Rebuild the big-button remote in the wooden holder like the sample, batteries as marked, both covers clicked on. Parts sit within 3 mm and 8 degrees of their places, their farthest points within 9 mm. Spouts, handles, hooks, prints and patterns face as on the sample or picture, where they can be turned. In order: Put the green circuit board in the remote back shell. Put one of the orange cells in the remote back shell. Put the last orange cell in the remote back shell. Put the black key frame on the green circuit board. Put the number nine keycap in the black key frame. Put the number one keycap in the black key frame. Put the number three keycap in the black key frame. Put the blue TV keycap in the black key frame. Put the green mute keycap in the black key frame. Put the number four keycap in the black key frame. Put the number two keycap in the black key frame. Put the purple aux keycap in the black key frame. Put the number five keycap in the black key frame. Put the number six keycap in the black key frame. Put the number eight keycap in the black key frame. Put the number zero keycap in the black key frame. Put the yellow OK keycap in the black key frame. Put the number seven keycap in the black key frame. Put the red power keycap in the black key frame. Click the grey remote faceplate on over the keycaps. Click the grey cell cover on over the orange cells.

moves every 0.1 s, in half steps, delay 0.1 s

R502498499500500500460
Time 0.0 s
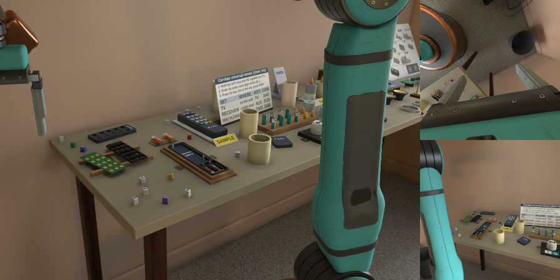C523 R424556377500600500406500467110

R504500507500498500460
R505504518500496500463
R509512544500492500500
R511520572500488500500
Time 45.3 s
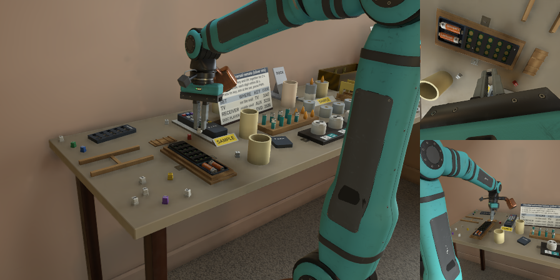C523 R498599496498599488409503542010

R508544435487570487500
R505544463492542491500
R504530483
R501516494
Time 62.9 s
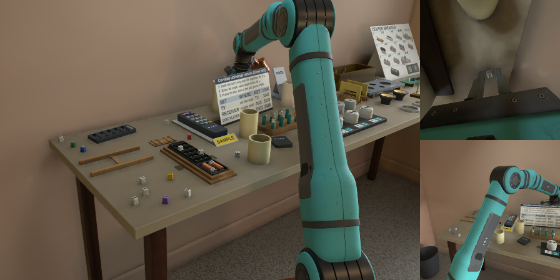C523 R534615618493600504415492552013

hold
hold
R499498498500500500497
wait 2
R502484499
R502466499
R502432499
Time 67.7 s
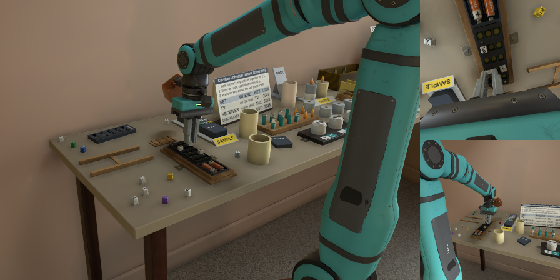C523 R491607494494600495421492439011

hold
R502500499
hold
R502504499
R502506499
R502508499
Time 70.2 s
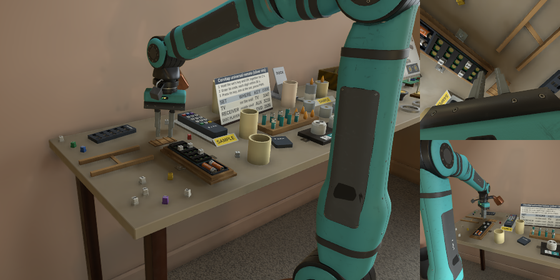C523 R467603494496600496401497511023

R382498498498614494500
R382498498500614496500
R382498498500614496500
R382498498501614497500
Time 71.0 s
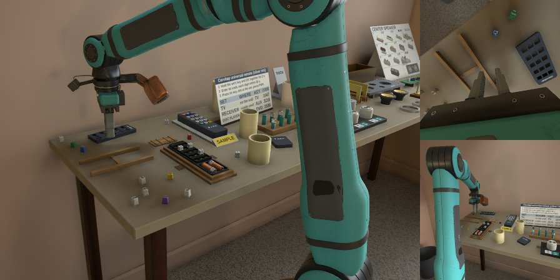C523 R429603494500600500479500598023

R430534498500570500500
R457536499500542500500
R482524498501520502500
hold
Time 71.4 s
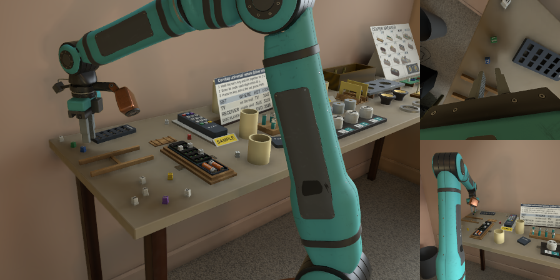C523 R418609494501600500517500599023

hold
R502498499
hold
hold
R493500500500506500500
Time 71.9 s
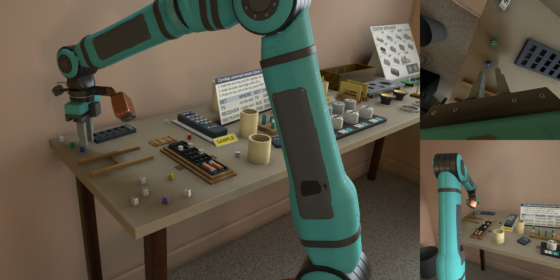C523 R417610493500600500519500598023

R487504501500512500500
R479512501500516500500
R482518502500516500500
R488520500
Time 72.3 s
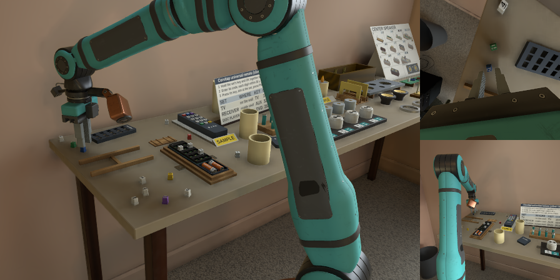C523 R415611494500600500525500597023

R496518500
R500512500
hold
R502500499
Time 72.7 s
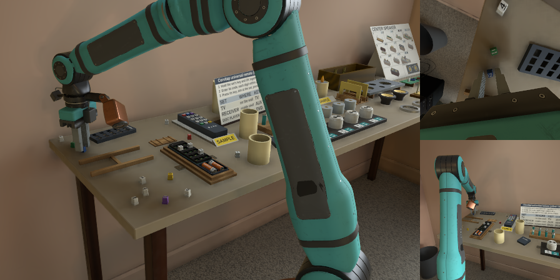C523 R414615494500600500528500596023

R502498499500500500485
hold
hold
hold
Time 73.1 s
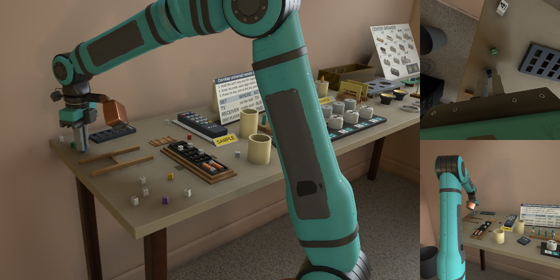C523 R414615494500600500528500596010

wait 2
R502482499
R506466498
R529442500501490502500
R560430501501478502500
R602436503500462500500
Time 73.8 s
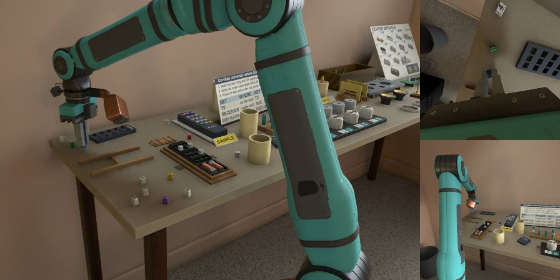C523 R417608494500600500524500597010

R631454504500450500500
R651474505500442500500
R660488504500440500500
R662494505500438500500
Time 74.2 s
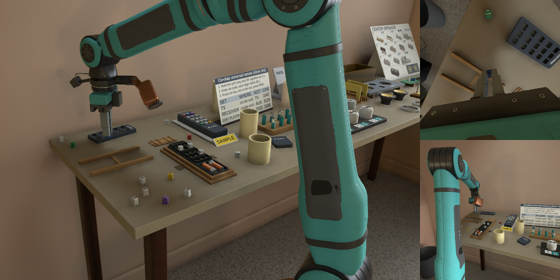C523 R435603495499600500499500600010

R662498505501438497500
R662498505501438497500
R662500505501438497500
R655506504502442499500
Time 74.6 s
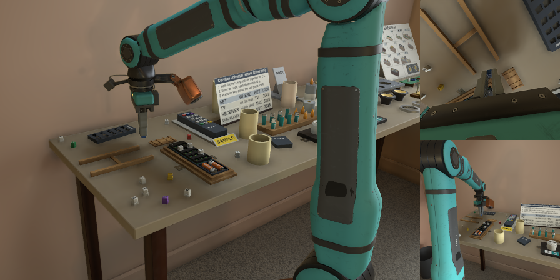C523 R464603496500600500462500592010

R641514504502448499500
R604522502502462499500
R566526503501476497500
R532520501501488497500
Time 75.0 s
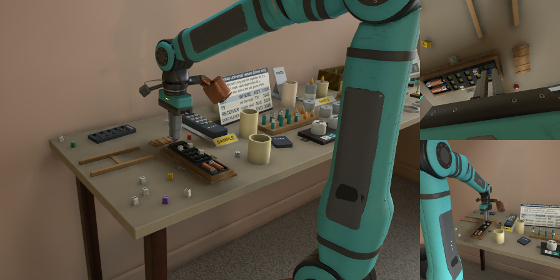C523 R482606496499600500440500580010

R514512500
R506504498500498500500
hold
R502498499
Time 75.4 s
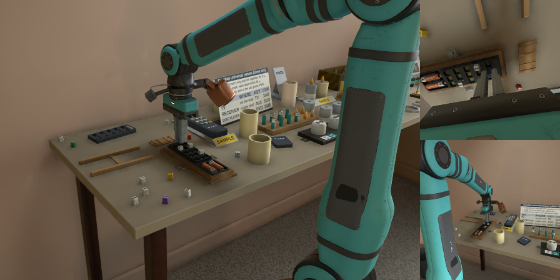C523 R484608497500600500439500579010

hold
R499498498
R499500498
R499504498
R499506498500498500500
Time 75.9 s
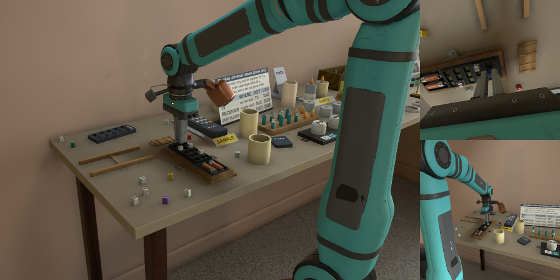C523 R484608496500600500439500579010

R501508497
R502508499
R502506499
R502506499
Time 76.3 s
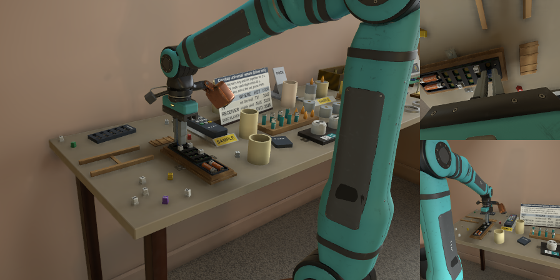C523 R483609496500600500438500578010

R502502499500500500505
hold
hold
hold
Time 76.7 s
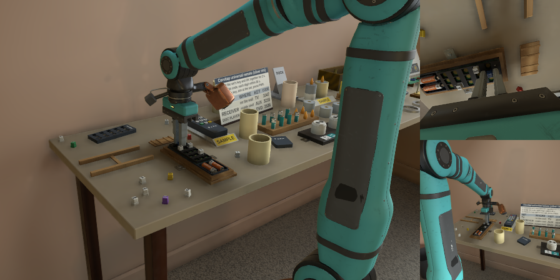C523 R483610496500600500438501578015

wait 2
R502486499
R494472499
R468462502501492502500
R431460504503482501500
R394468509503472501500
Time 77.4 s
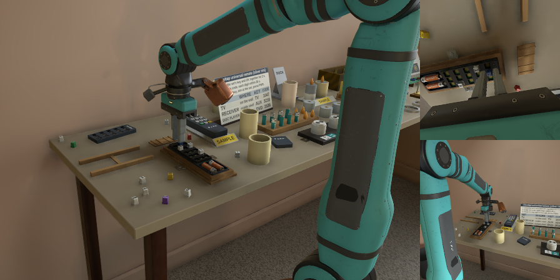C523 R481606496500600500437500577015

R370480508502466499508
R356490510502464499500
R351496508502462499500
R349496510503462501500
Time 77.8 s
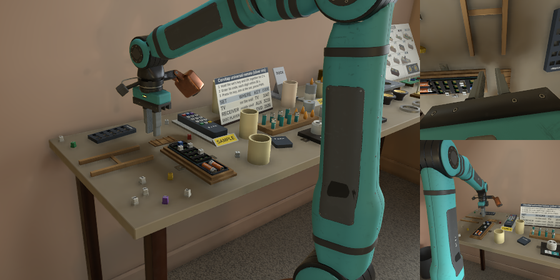C523 R458603498501600501422500563023

R350498511503462501500
R350498511503462501500
R350498511503462501500
R349500510503462501500
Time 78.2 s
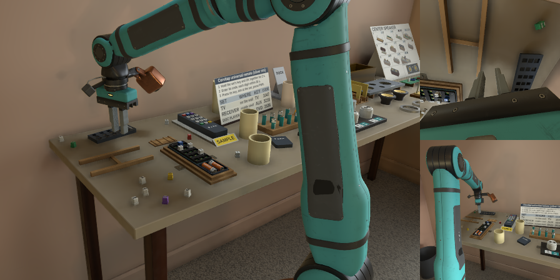C523 R437603500502600503412500547023

R352504510503462501500
R363514510503466501500
R381526508503470501500
R415532505503478501500
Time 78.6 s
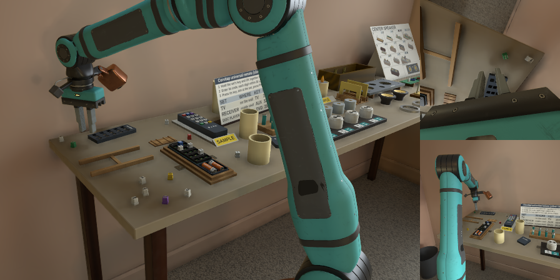C523 R411605502502600505403500526023

R450532504
R478522500500494500500
R493510500
hold
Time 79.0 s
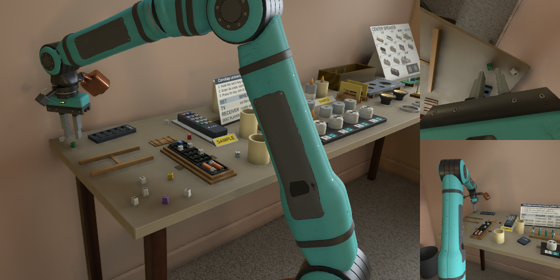C523 R404610502502600505402500521023

hold
hold
R501508494
R502516492
R501524490
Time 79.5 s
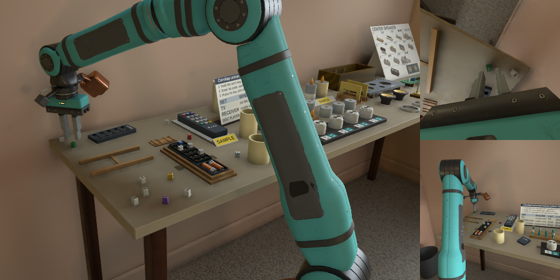C523 R404611502502600505402501520023

R503524493
R502516496
hold
hold
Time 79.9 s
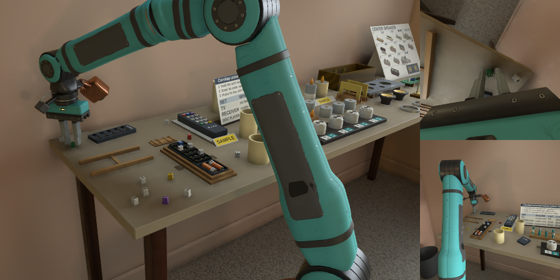C523 R404615501502600505402500520023

R502498499501500502485
hold
hold
hold
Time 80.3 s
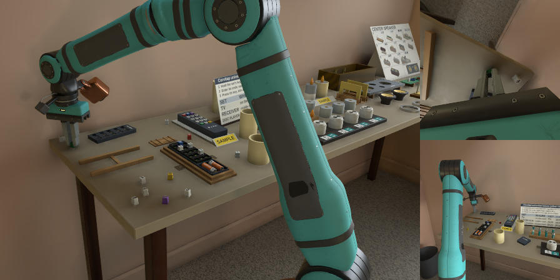C523 R404615501501600505402500520010

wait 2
R503482501
R506466498499496498500
R526438493499482498500
R551424484497462499500
R585428473497438499500
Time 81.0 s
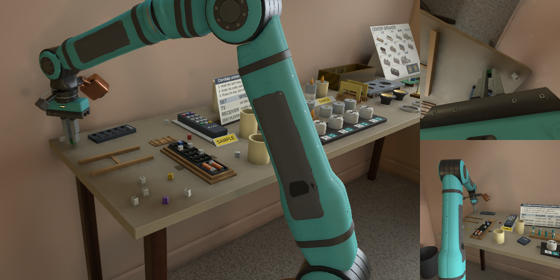C523 R406610501502600505401501516010

R613448465496416498500
R630472461496404498500
R636486460496398498500
R638494459496396500500
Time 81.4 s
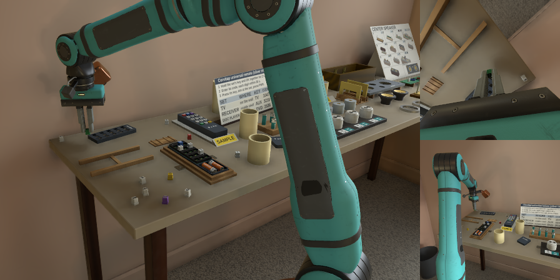C523 R420602497501600504402501479010

R639496458496396500500
R639498458497396502500
R639498458498396501500
R639498458498396501500
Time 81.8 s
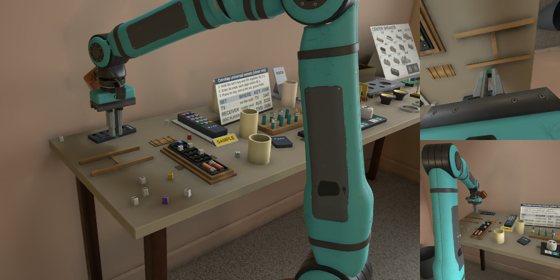C523 R444602489499600501435500424010

R639496458498396501500
R638496459498396501500
R639496458499396503500
R638498459499396503500
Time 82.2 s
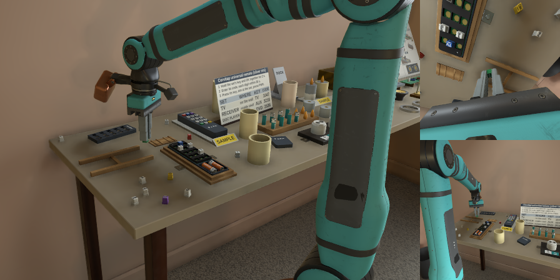C523 R466602483498600500486499401010

R638500459498396504500
R631508460498402504500
R619518463499412503500
R587528472499434503500
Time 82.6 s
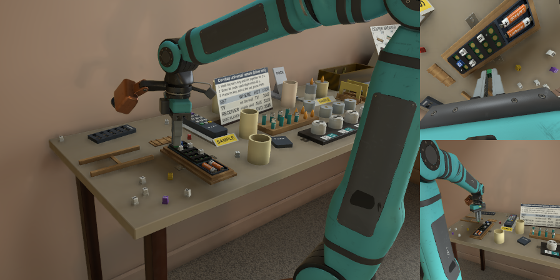C523 R487602477496600497541499409010

R554532484501458502500
R524526494
hold
hold
